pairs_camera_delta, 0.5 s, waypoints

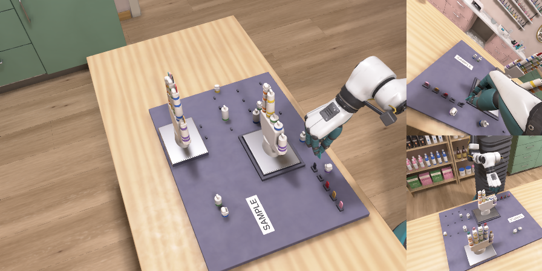R 291 37 1025, 7 65 76, -95 28 -15, 0, tips 14 43 124, 16 54 126, 6 44 67, -10 40 59, -21 39 53. Base. Camera 1783, -9 -64 -76

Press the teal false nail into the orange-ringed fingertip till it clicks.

position x=-47 y=-115 z=-19 rotation rx=-1.1 ry=+0.2 rz=+4.3 thumb thumb_x=+5 thumb_y=+20 thumb_z=-8 index index_x=+4 index_y=-21 index_z=-9 middle middle_x=+0 middle_y=+0 middle_z=-4 ring ring_x=-1 ring_y=+1 ring_z=-2 little little_x=+0 little_y=+1 little_z=-1 | base forward=+0 left=+0 turn_left=+0.0
